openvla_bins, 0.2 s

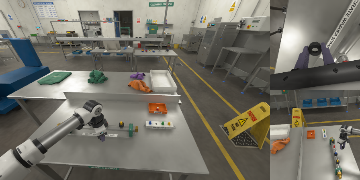R -192 270 586, 0 83 55, -55 -46 69, 30. Base. Camera 633, 0 -83 -55

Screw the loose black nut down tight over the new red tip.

129 95 129 128 120 122 0 128 128 128
